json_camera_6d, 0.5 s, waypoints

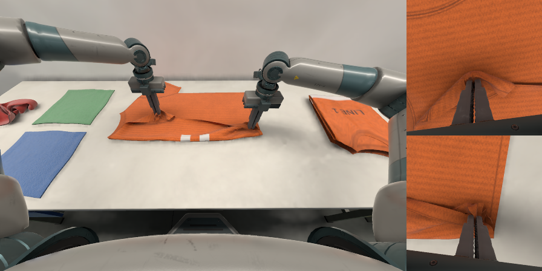R 217 -46 612, 0 61 79, 100 1 -1, 4. L -223 -117 655, 0 61 79, 100 1 0, 4. Base. Head 0 52. Camera 1288, 0 -61 -79
{"right": {"position": [0.217, -0.046, 0.612], "rotation": [0.012, -0.791, 0.612, 1.000, 0.008, -0.009], "gripper": 0.004}, "left": {"position": [-0.223, -0.117, 0.655], "rotation": [0.005, -0.791, 0.612, 1.000, 0.006, -0.002], "gripper": 0.004}, "base": [0.000, 0.000, 0.000], "head": [0.000, 0.907]}

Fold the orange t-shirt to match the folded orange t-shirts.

{"right": {"position": [0.216, -0.021, 0.592], "rotation": [0.014, -0.790, 0.613, 1.000, 0.012, -0.008], "gripper": 0.001}, "left": {"position": [-0.223, -0.091, 0.635], "rotation": [0.000, -0.790, 0.613, 1.000, -0.001, -0.001], "gripper": 0.004}, "base": [0.026, 0.000, -0.001], "head": [-0.001, 0.907]}
